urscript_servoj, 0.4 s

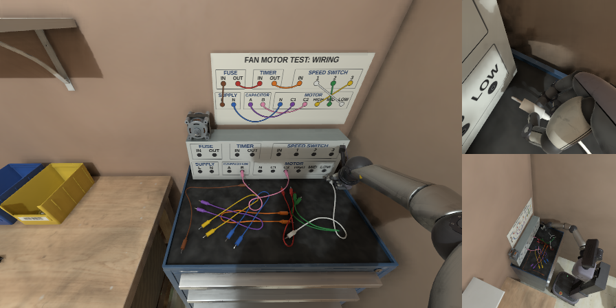R joints 111 41 36 60 110 42 -65, 666 -339 1003, 48 47 -74, 10 -87 -49, 2, tips 14 28 90, 15 48 92, 6 38 53, -8 37 47. Torso joints 845. Base. Head 6 38. Camera 137 6 1531, 78 8 -61, 10 -100 0
servoj([1.9412, 0.7155, 0.6341, 1.0528, 1.9285, 0.7345, -1.1432])
rq_move(249)
set_thumb([0.014, 0.028, 0.090])
set_index([0.015, 0.048, 0.092])
set_middle([0.006, 0.038, 0.053])
set_ring([-0.008, 0.037, 0.047])
set_torso([0.845])
set_base([0.000, 0.000, 0.0000])
set_head([0.0993, 0.6613])

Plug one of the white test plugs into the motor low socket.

servoj([1.9303, 0.6712, 0.6032, 1.0413, 1.9025, 0.7156, -1.0184])
rq_move(255)
set_thumb([0.015, 0.034, 0.088])
set_index([0.016, 0.042, 0.088])
set_middle([0.006, 0.037, 0.053])
set_head([0.0982, 0.6612])
